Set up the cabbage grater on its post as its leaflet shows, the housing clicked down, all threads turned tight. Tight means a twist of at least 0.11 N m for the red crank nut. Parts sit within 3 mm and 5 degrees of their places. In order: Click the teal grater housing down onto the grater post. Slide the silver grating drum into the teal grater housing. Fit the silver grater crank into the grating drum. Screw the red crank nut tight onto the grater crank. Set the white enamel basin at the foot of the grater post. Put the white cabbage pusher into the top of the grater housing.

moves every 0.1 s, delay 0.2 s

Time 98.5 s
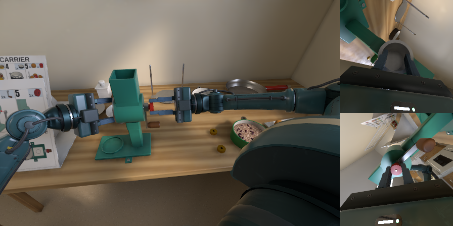C540 R478573345401500490506579439027e595548315 L454572344565533568495412547045e398586241 E464539

R501500500446500494500
R501500500446500493500
R501500500446500493500
R501500501445500494500
R501500500445500494500
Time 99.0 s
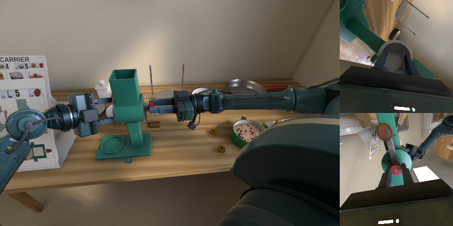C540 R478573345401500490510492401027e595548315 L454572343565533568495412547045e398586241 E464539

R501500500446500494500
R501500500446500494500
R501500501446500494500
R501500501445500494500
R501500500448500494500
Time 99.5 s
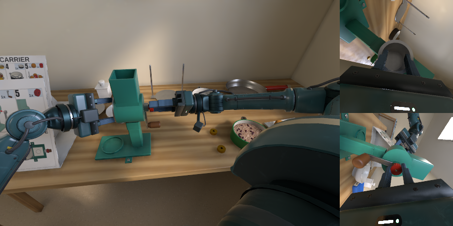C540 R478573345401500490505412453028e595548315 L454572343565533568495412547045e398586241 E464539

R501500499466500496500
hold
hold
hold
R501500500490500499500
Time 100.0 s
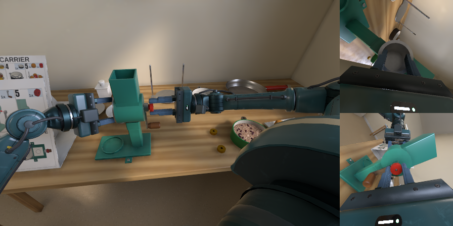C540 R478573345400500490498402520029e595547315 L454572343565533568495412547048e398585241 E464539

R501500500482500498500
R500500500486500499500
hold
R500500500499500500500
hold
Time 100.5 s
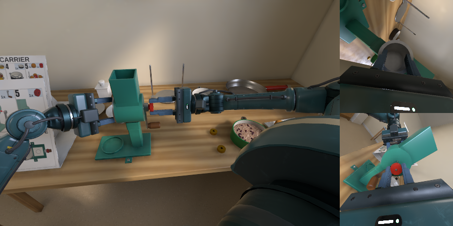C540 R478573345400500490497407536028e595547315 L454572344565533568495412547048e398585241 E464539

hold
R501500500500500500512 L501499500501500499490
hold
hold
hold
hold
